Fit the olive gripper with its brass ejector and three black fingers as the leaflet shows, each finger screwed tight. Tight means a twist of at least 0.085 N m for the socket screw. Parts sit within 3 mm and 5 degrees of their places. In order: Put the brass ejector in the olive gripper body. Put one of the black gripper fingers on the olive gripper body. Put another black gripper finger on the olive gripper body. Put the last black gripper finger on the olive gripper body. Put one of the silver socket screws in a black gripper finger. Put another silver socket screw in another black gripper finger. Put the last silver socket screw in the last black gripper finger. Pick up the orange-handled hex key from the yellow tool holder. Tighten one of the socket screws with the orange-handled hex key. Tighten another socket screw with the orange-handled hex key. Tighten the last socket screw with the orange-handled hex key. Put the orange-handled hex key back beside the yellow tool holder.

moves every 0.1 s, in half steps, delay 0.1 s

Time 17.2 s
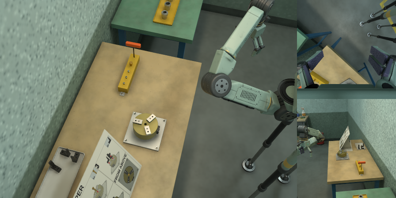C558 R615770496501600505552504415120e570754429

hold
E510501
E535504
E566507
E588510
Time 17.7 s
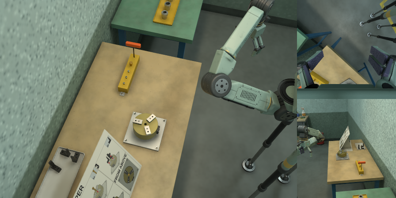C558 R615770496501600505552504415120e570754429

E592510
E573508
hold
hold
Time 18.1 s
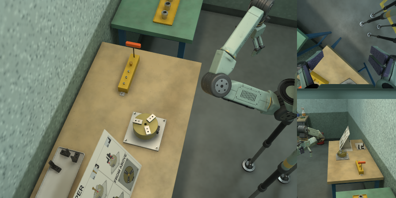C558 R615770496501600505552504415120e570754429

hold
hold
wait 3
R500496502500502494460e500500494
R500490504500506488460e500498490
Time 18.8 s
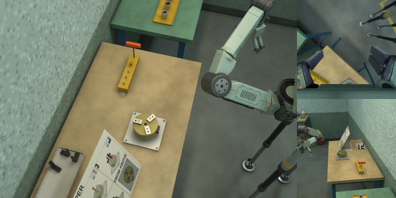C558 R615770496501600505552504415120e570754429

R500484506502510478460e498504488
R500478508502512470460
R500474510502514466460e484542522
R500474512502514464460e482548532
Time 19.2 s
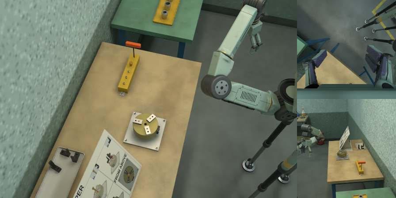C558 R615767497517598505547496412101e569756428

R502474512502516464460
R500474510502516464460
R500474510500514464466
R500472510500514464500
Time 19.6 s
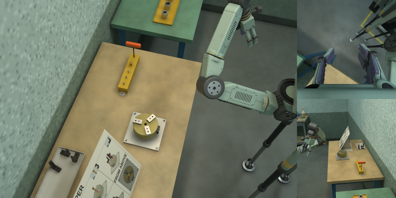C558 R615761500542591503534487407065e566765434

R502472510502516464500
R502472510502516464500
R500474510502514466500
R500472510502514464500
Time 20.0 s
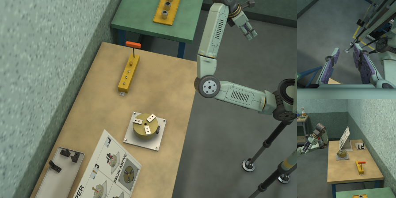C558 R616755502565576497519480404040e565772441

R500472510502514464500
R500472510502516464500
R500472510502516464500
R500472510500516464500
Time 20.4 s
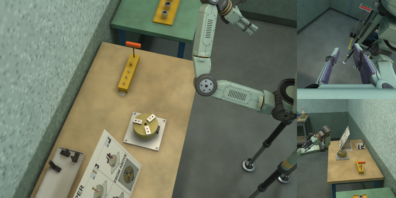C558 R615749504582556490502479402040e565780448

R498472510500514464500
R498470510502514464500
R498472508502514464500
R500472508502516464500
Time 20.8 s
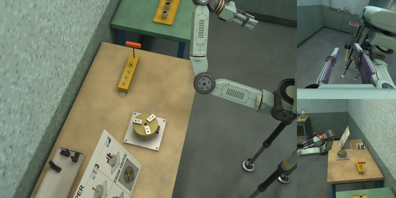C558 R615742506593532481486482403040e566787455

R498472510502516464500
R496472510502516464500
R496474510500516464500
R494476510500516464500e514532528
